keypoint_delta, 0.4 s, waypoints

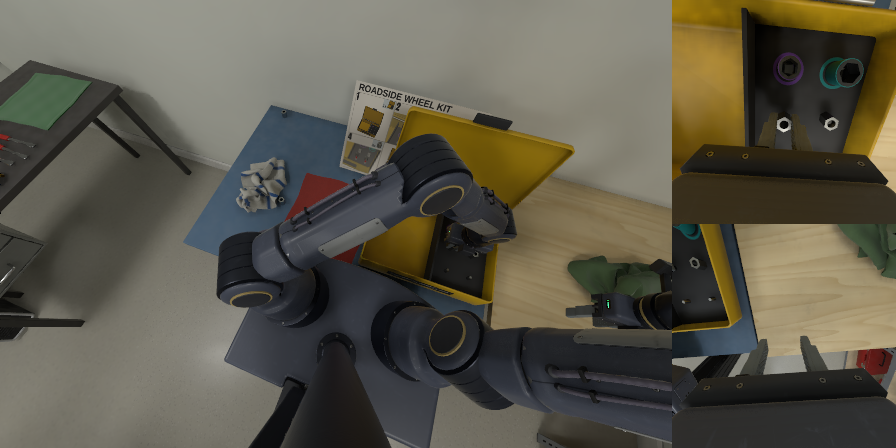R 557 574 17, 0 100 0, 94 0 -34, 46. L 368 717 231, 4 99 10, 94 -1 -34, 18. Base. Head 21 67. Camera 786, 0 92 39, 100 0 0

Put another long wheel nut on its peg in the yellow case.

R500500500500500501499500499 L500511500480500507515499494 B500500500
